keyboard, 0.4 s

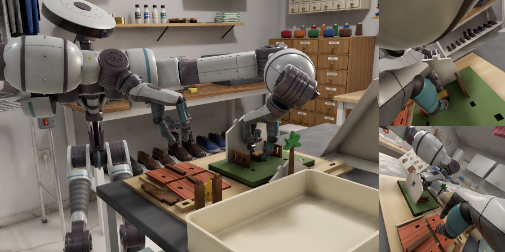R -41 265 949, 25 97 -7, 91 -26 -31, 6, tips 21 39 154, 23 77 155, 9 54 93. L 193 343 1028, -3 100 9, 64 9 -76, 12, tips 21 -35 153, 23 -79 155, 9 -56 78. Camera 396, -1 24 97, 100 3 0

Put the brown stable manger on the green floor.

L> r10 z4 thumb 0 3 0 index 0 -1 0
